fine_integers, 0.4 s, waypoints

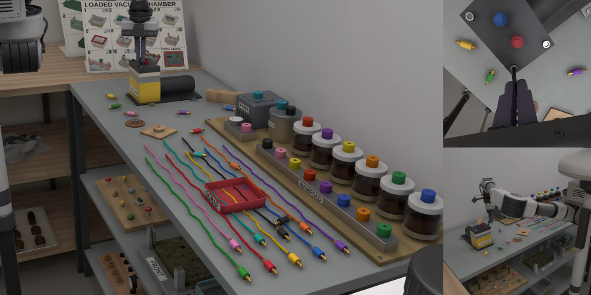R 677 178 166, 1 0 -100, 83 -55 1, 4. Base. Camera -174 -1436 680, 54 73 -41, 82 -58 5
67711,17827,16562,27650,14806,74,362,0,0,0

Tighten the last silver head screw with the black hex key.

67511,18082,16457,28633,12767,90,19,0,3,1
